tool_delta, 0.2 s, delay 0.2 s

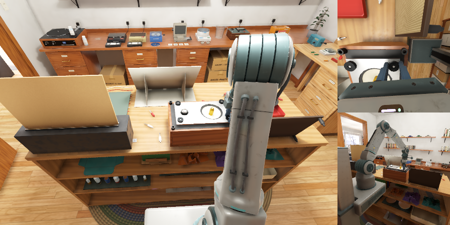R 293 572 538, 1 100 1, 14 1 -99, 29. Base. Head -3 45. Camera 736, 0 71 71, 100 0 0

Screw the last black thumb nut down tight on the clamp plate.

R499500501499499614471 B500500500
